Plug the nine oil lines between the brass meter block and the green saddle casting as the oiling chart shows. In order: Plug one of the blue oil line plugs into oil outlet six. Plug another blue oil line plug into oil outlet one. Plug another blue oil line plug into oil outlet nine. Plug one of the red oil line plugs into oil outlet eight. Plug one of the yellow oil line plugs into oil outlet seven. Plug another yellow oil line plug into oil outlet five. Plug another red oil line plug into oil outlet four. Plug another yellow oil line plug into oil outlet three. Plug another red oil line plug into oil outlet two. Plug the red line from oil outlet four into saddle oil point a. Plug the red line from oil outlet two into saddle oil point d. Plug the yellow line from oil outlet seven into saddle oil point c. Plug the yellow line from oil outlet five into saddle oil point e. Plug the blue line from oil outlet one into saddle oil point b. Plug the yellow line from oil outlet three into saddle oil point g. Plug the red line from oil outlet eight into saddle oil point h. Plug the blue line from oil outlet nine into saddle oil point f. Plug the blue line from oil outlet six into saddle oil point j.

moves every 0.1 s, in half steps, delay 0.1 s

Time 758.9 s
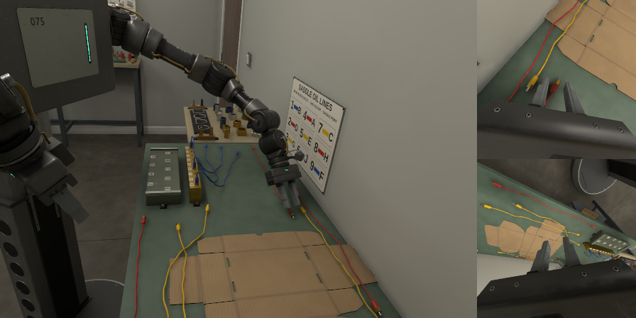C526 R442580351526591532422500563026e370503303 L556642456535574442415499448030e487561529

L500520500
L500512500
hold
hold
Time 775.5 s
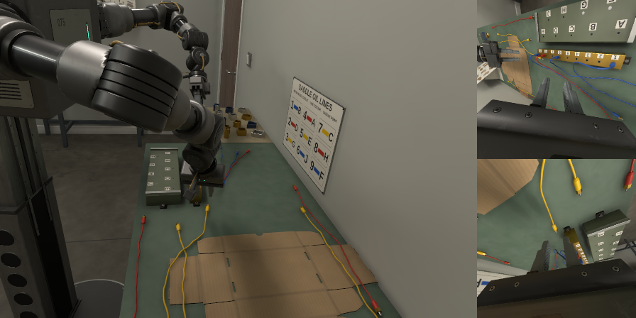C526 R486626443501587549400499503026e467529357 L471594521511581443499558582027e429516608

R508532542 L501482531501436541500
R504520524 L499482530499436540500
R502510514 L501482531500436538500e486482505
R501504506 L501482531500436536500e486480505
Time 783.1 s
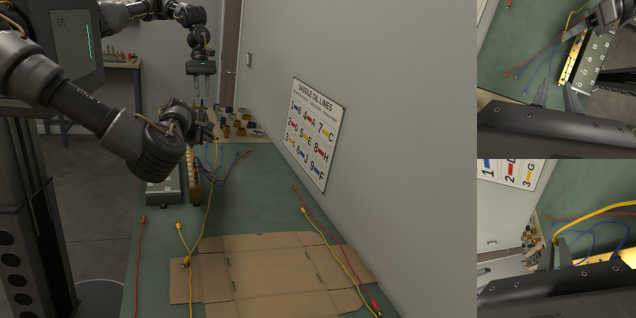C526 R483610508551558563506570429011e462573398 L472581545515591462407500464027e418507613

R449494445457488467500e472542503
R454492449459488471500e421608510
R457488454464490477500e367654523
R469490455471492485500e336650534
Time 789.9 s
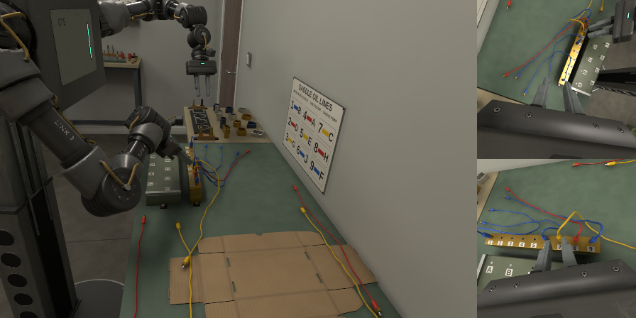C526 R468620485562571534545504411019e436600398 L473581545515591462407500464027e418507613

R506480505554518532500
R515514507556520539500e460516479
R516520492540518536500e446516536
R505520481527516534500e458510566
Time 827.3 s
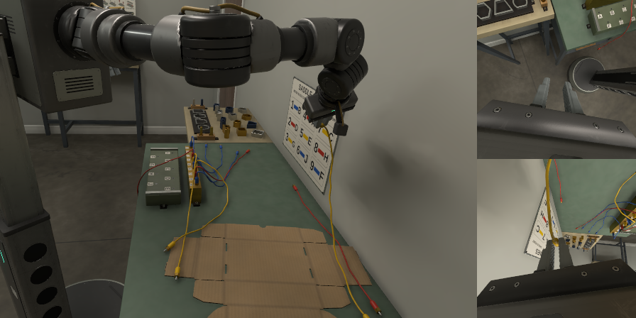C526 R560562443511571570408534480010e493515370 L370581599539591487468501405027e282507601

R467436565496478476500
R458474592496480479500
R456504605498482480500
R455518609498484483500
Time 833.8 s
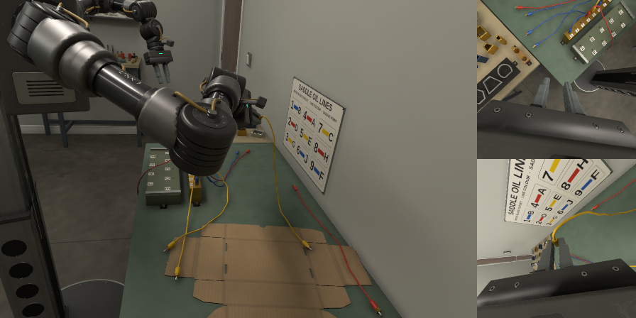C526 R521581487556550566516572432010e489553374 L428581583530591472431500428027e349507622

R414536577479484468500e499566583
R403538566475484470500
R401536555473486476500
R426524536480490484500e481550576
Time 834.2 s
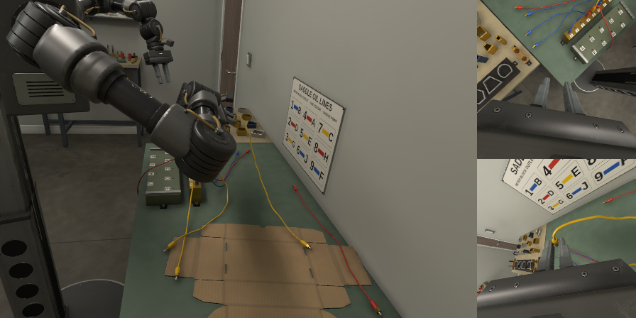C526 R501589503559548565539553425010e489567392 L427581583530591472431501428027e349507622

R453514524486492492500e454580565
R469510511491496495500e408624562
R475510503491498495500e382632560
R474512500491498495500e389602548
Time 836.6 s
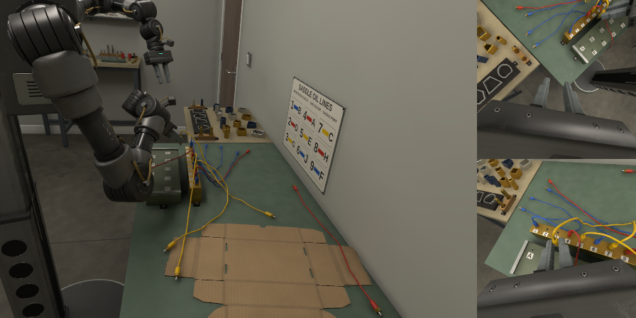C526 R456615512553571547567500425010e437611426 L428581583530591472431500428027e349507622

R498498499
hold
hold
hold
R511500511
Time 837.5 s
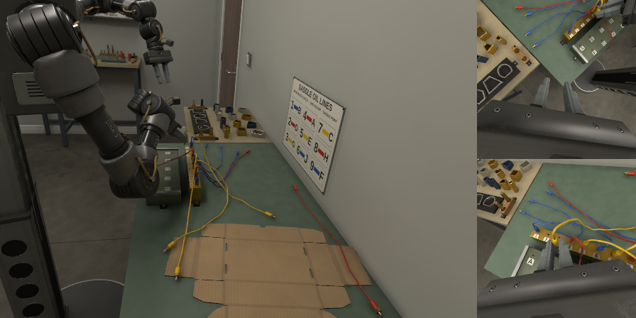C526 R461615516553571547566500425010e442609430 L427581583530591472431501428027e349507622

R521542519
R509544507
R503538500
R500528497
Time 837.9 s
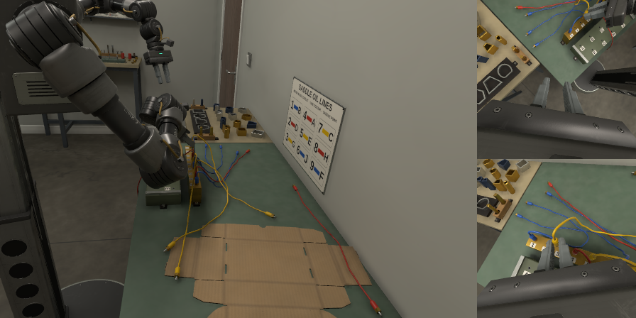C526 R466623521553570547566500425010e461598432 L428581583530591472431501428027e349507622

R501518498
R500512500
R500510500
R500510500
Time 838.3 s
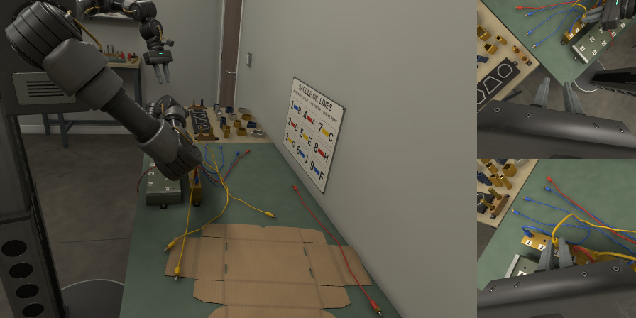C526 R466628521553570547566500425010e469592433 L427581583530591472431501428027e349507622

hold
R498504499
hold
hold
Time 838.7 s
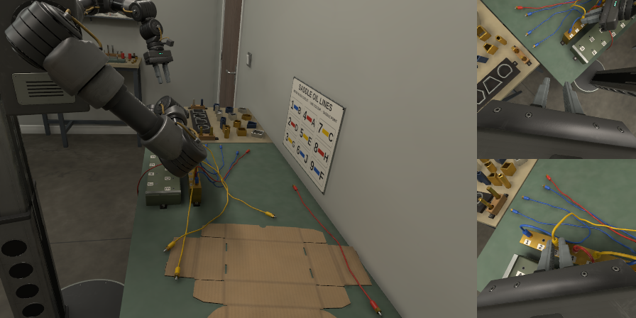C526 R466629521553570547566500425010e471589434 L427581583530591472431501428027e349507622

hold
hold
hold
R499506502
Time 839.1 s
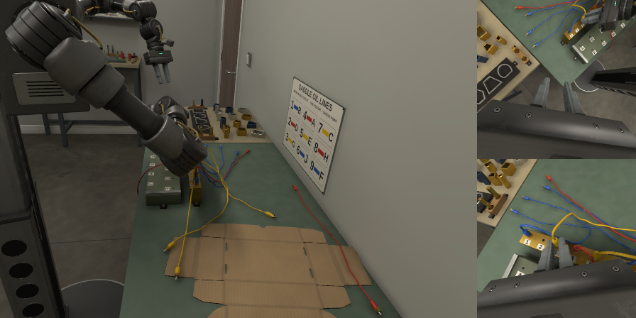C526 R466629521553570547566500425010e471589434 L427581583530591472431500428027e349507622

R497512500
R497514500
R500516500
R500518500
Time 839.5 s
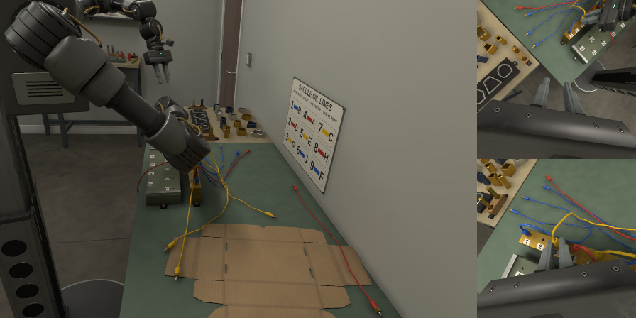C526 R466630521554569548566500425010e473587435 L427581583530591472431501428027e349507622

R500520500
R500520500
R500520500
R500524500
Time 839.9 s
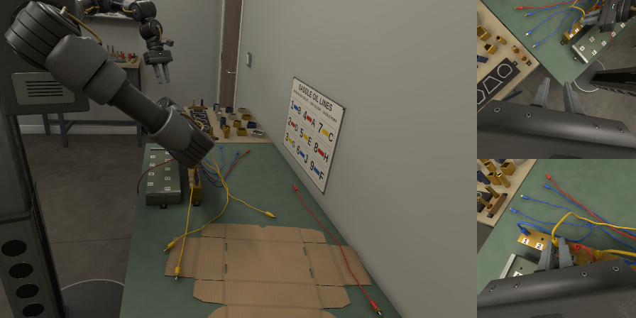C526 R466631521554569548566500425010e476583436 L427581583530591472431501428027e349507622

R503502502499500502500
R500502503498500503500
R500502503498500503500
hold
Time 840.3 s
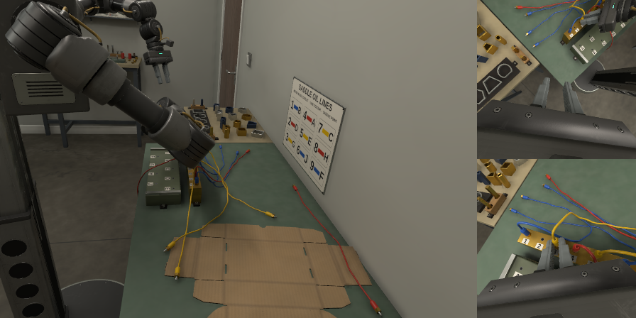C526 R466631521554570548566500425010e475585435 L427581583530591472431500428027e349507622

hold
hold
R498502499498500503500
R498500499
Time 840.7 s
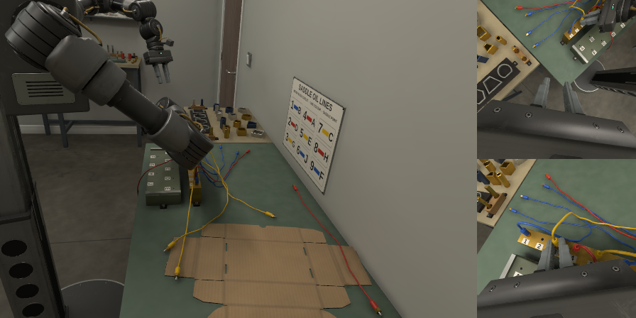C526 R466631521554570548566500425010e475585436 L427581583530591472431501428027e349507622

hold
hold
hold
R497500500500500500510
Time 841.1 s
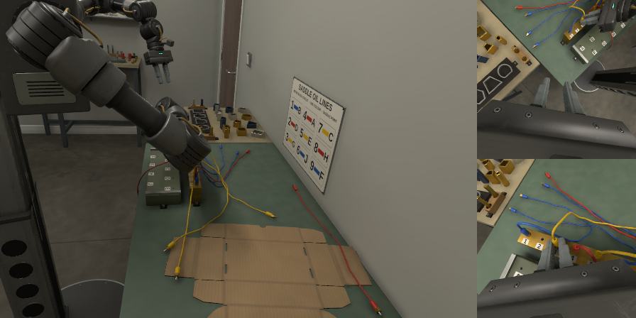C526 R466631521553571547566500425010e473587435 L428581583530591472431500428027e349507622

R497500500500500500509
hold
hold
R498496499
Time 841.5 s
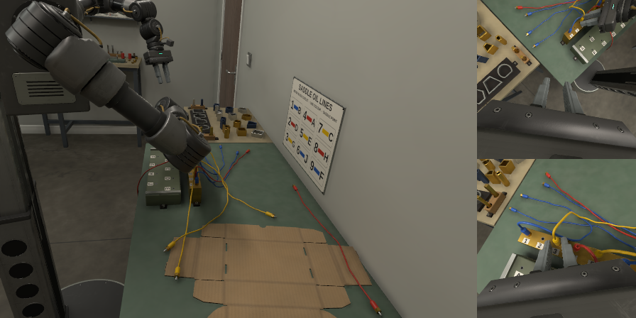C526 R466631521553570547566500425019e473587435 L427581583530591472431501428027e349507622

R483472489e445560470
R472442481500498500505e387602452
R476414476e356604466
R486396482501502498507e364574502
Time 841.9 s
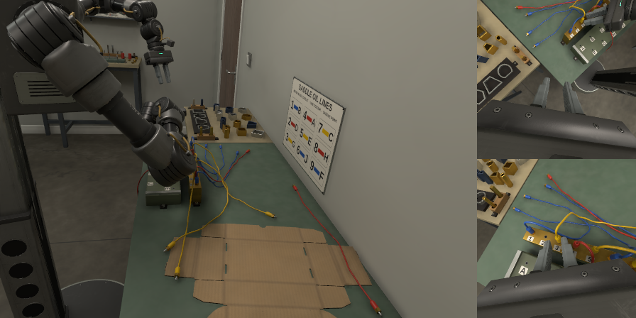C526 R463625519552571547567501426020e460599429 L428581583530591472431500428027e349507622

R496404489
R500426497
R502456501500500497500
R503484500
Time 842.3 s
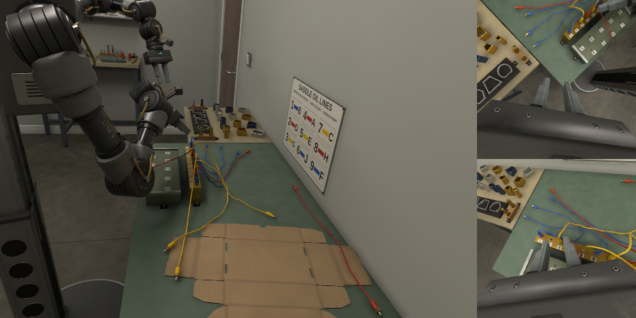C526 R461605517552571547567501425027e435611433 L427581583530591472431501428027e349507622

hold
hold
hold
R499498502
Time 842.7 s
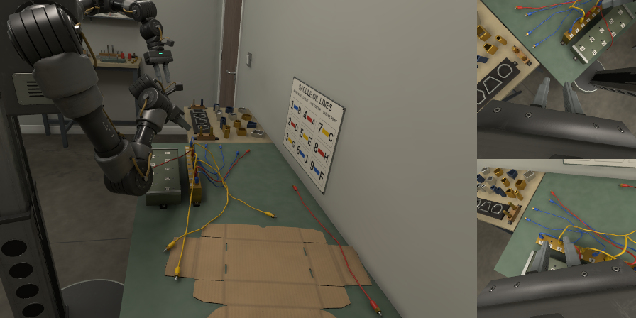C526 R461603516553571547566500425027e434611434 L428581583530591472431501428027e349507622

B500500502
B500500512
B500500527
R497500500 L497500500 B500500543
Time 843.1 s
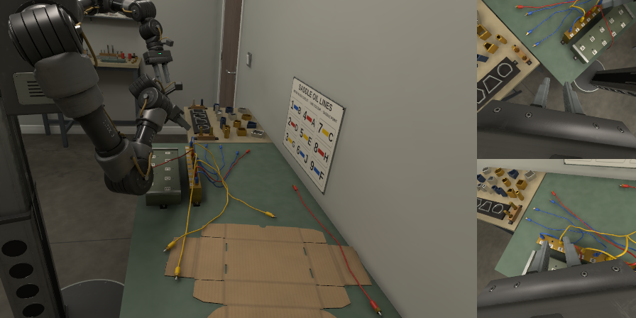C526 R461603518552571548567500426027e435611435 L426581584530591472432500427027e347507622

L493500502 B500500555
R495498503 B500500562
B500500568
R500500500 B500500569
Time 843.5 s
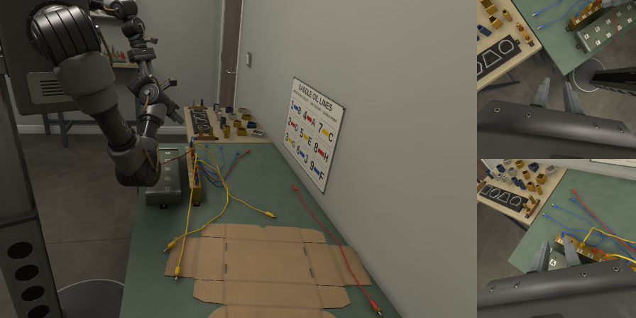C526 R450603533544571555578500438027e438611447 L406581592534591477444500417027e322507617

B500500567
B500500559
B500500547
B500500534
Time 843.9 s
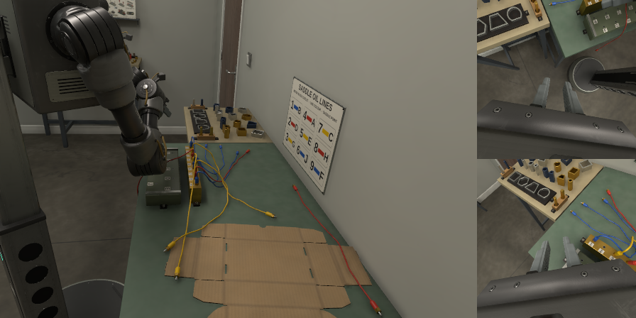C526 R434603549532571563589500455027e440611462 L379581598538591485462501408027e292507606

B500500520
R504500498 L506500499
R505500497
hold
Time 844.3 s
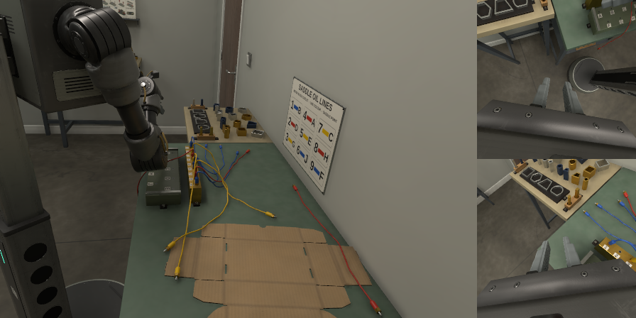C526 R428603554528571565592500461027e440611468 L369581599539591487468501405027e282507601

hold
hold
R528498484511510511500
R563498465524518521500
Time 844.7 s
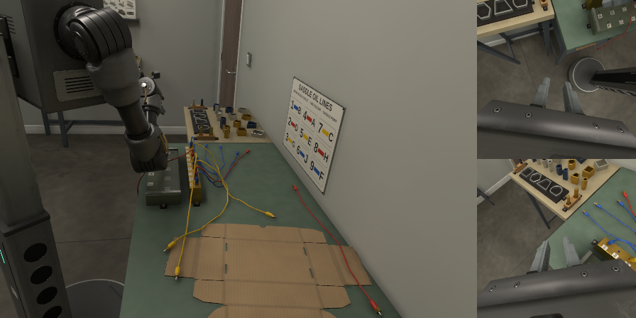C526 R429603553528571565592500461027e440611467 L370581599539591487468501405027e282507601

R591498452534524532500
R606496443538528540500
R609494438536532548500e579488379
R600494444532532550500e541490382
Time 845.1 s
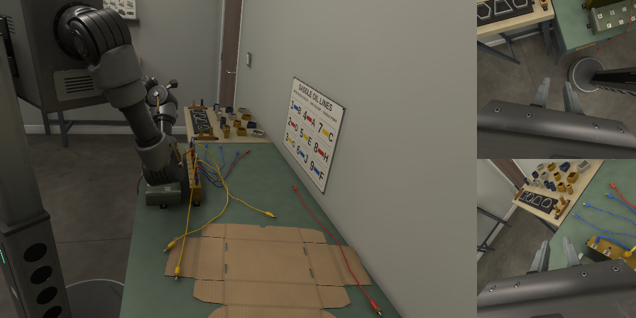C526 R446603544525560576580530449027e458611447 L370581599539591487468500405027e282507601

R573496458521526542500e601448416
R548498471508520532500e664400463
R544502476503520528500e653384480
R544506476501518528500e609404481
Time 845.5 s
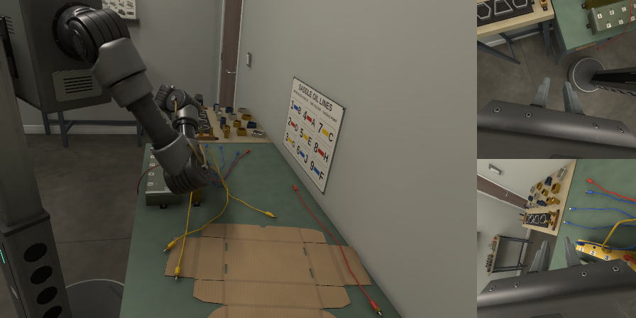C526 R463601534522555580554561443027e480599430 L369581599539591488468501405027e282507601

R546504470501520534500
R556502460501530544500
R571502451501540554500
R582504447500544558500
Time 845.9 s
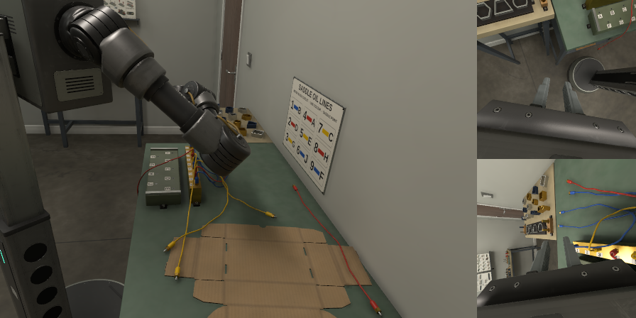C526 R474602527521560577525573436027e501578424 L370581599539591487468500405027e282507601

R586504445499548560500
R582502447499550560500
R585502447499552560500
R582502447497552556500
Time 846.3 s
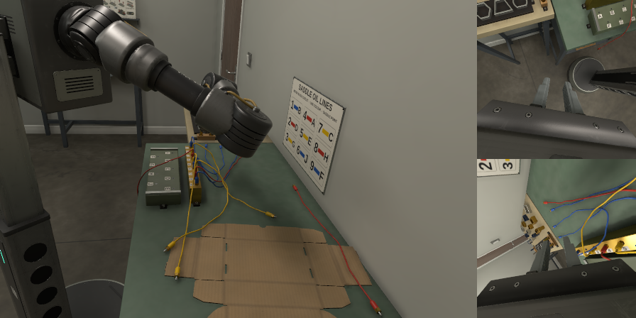C526 R492603516519569570468571438027e508559410 L370581599539591487468500405027e282507601

R579500448496552553500
R581500449498556552500
R585502447496558550500
R583502446495558549500
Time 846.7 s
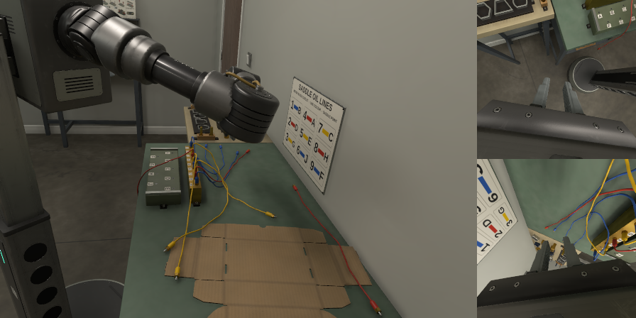C526 R510603504515577562421547460027e509547400 L370581599539591487468501405027e282507601

R583500446496560548500
R589502445494560543500
R599508448493554538500
R607514457496536525500
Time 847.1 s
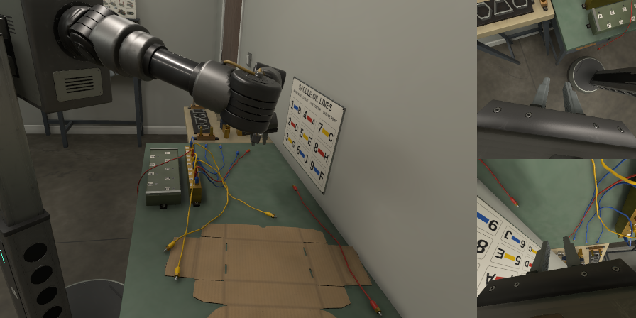C526 R529603492511584553401513501027e509540396 L370581599539591487468501405027e282507601

R611520465497520513500
R601522472498508506500
R583520481
R560514488
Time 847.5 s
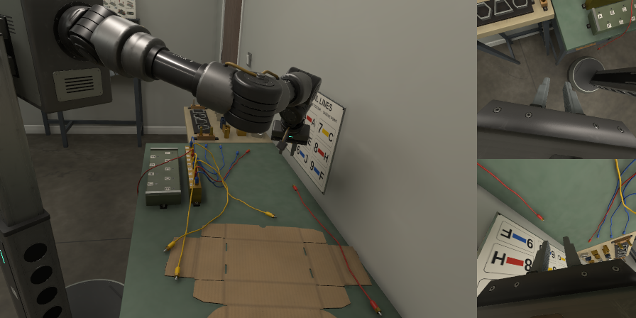C526 R552607484509587549402499519027e511542400 L370581599539591487468501405027e282507601

R542508492
R527504495
R514504498
hold
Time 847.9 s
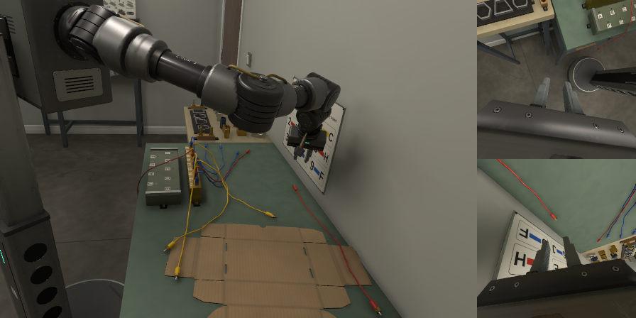C526 R562609482509587549402499519027e512544406 L370581599539591487468501405027e282507601

hold
hold
hold
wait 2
R502500501
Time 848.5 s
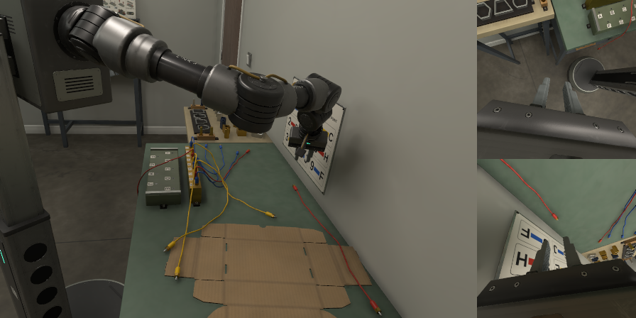C526 R563610482509587549402500519027e512544406 L370581599539591487468501405027e282507601

hold
R500500500
hold
hold
R501514506504500498500
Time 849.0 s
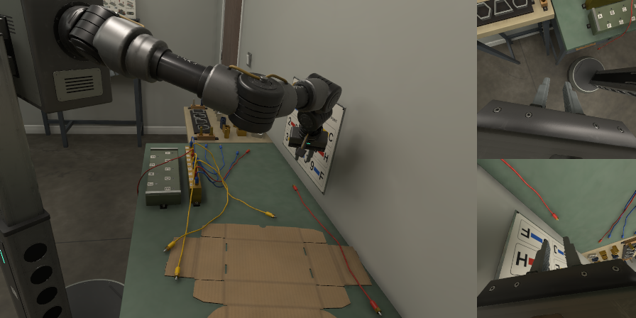C526 R563610482509587549402500519027e513544407 L370581599539591487468501405027e282507601

R505532514508498499500
R506550522511498499500
R506562528514498498500
R507568531515496497500
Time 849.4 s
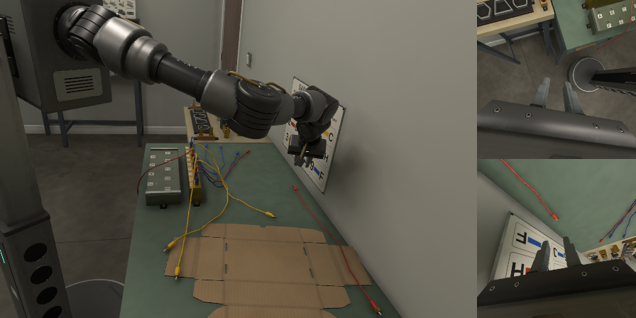C526 R564618486509583554402500517027e512548408 L370581599539591487468501405027e282507601

R507568531517496495500
R505568529515498497500
R505568529515498497500
R507566531515498497500
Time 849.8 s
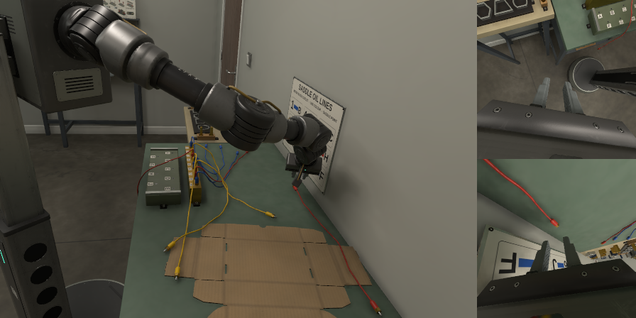C526 R565633492509576564401499515027e510558414 L370581599539591487468501405027e282507601

R506566528512498497500
R504552521507500498500
R503532512
R502518504
